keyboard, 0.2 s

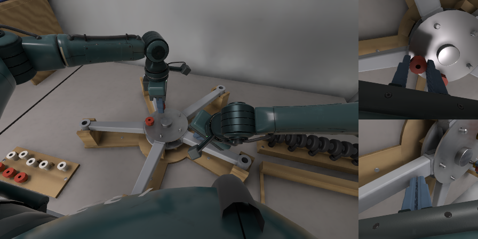R 59 426 305, -26 85 46, -80 -45 39, 2. L -63 410 420, 0 100 -1, 0 -1 -100, 29. Base. Head 15 49. Camera 528, 0 75 66, 100 0 0

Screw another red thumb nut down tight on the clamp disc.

R> z5 L> f5 x12
